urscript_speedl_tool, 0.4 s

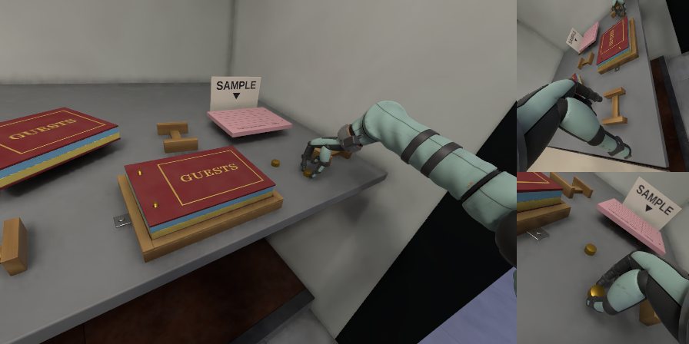R 175 305 501, -21 97 -14, -58 0 82, 10, tips 13 22 104, 13 52 105, 5 36 60. L -342 146 40, 0 100 0, -33 0 -94, 53, tips 13 6 105, 13 -85 105, 5 -36 63. Base. Head -22 12. Camera 320, 8 55 83, 99 -15 0

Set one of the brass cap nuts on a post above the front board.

speedl(in_tool([0.012, 0.000, -0.056, 0.00, 0.00, 0.00]), a=5) # right
rq_move(255) # right
set_thumb([0.000, 0.000, 0.000]) # right
set_index([0.000, 0.000, 0.000]) # right
set_middle([0.000, 0.000, -0.008]) # right
speedl(in_tool([0.000, 0.000, 0.000, 0.00, 0.00, 0.00]), a=5) # left
rq_move(85) # left
set_thumb([0.000, 0.000, 0.000]) # left
set_index([0.000, 0.000, 0.000]) # left
set_middle([0.000, 0.000, 0.000]) # left
set_base([0.000, 0.000, 0.000])
set_head([0.00, 0.00])
